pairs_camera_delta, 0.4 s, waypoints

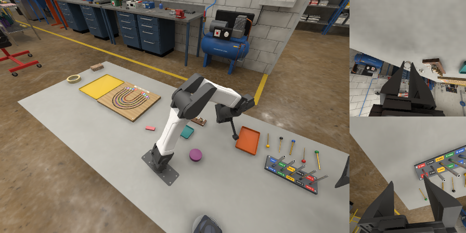R 595 261 466, 1 65 76, -72 -52 46, 75. L 256 27 802, -12 6 99, -98 16 -12, 17. Camera 646, 0 -69 -73

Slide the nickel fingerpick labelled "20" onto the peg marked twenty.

R: position x=+0 y=+0 z=+0 | L: position x=-50 y=-30 z=-2 rotation rx=-18.1 ry=+2.0 rz=-14.8 grip=-2
